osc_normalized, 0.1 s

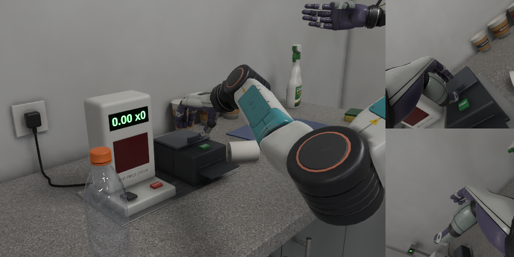R 535 -159 1323, 39 91 14, 92 -38 -7, 93, tips 15 -10 122, 21 103 119, 4 105 123, -13 105 119, -28 101 98. L 621 266 1038, 42 0 -91, -91 1 -42, 34, tips 16 -23 122, 21 -72 123, 4 -72 123, -12 -73 120, -27 -74 108. Camera -5 857 1317, 69 -65 -31, -69 -73 -2

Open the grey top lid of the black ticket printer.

[0.000, 0.000, 0.000, 0.000, 0.000, 0.000, -1.00, 0.000, 0.000, 0.000, 0.000, 0.000, 0.000, 0.000, 0.000, 0.000, 0.000, 0.000, 0.000, 0.000, 0.000, 0.000, 0.018, -0.006, -0.023, 0.000, 0.000, 0.000, 0.27, 0.000, 0.000, 0.000, 0.000, 0.000, 0.000, 0.000, 0.000, 0.000, 0.000, 0.000, 0.000, 0.000, 0.000, 0.000]
